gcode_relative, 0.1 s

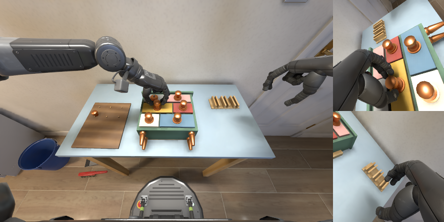R 380 -345 229, 0 0 -100, 94 33 0, 55, tips 15 12 125, 24 81 125, 6 82 125, -10 40 66, -22 39 59. L 431 38 135, 0 0 -100, -24 97 0, 30, tips 15 -24 124, 24 -69 125, 6 -69 125, -10 -42 62, -22 -40 57. Base. Head 0 46. Camera 132 -1 470, 60 0 -80, 0 -100 0

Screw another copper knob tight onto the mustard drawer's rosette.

T1 G91 G1 X0.0 Y0.0 Z0.0 A0.0 B0.0 C0.0 S54.7
T2 G91 G1 X-0.4 Y0.1 Z0.4 A-0.1 B0.0 C7.3 S29.9
